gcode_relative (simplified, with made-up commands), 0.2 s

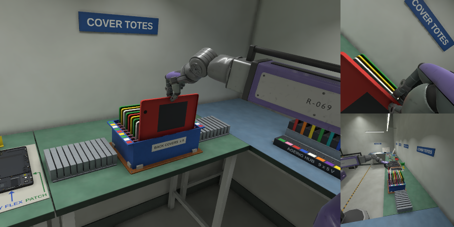R 712 105 263, 27 -14 -95, 96 -2 28, 0, tips 15 40 121, 23 53 121, 6 53 122, -8 29 64, -17 31 56. Base. Camera 51 597 539, 74 -55 -38, -57 -82 9

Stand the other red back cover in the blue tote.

G91 G1 X-0.9 Y1.0 Z-22.5 A-0.1 B0.5 C-1.5 S0.0
